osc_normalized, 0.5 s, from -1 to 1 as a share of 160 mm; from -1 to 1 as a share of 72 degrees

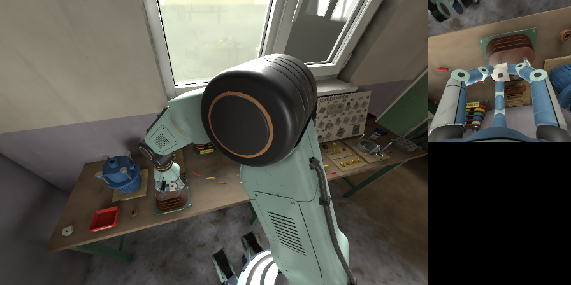R 390 205 866, 0 0 -100, 79 62 0, 26, tips 0 -21 146, 20 12 146, -16 10 146. Base. Head -26 46. Camera 51 175 1428, 63 -30 -72, -44 -90 0

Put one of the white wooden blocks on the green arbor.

[0.009, -0.016, -0.019, 0.003, 0.006, -0.014, 0.84, 0.000, 0.000, 0.000, 0.000, 0.000, 0.000, 0.000, 0.000, 0.000, 0.000, 0.000, 0.000, 0.000, 0.000]
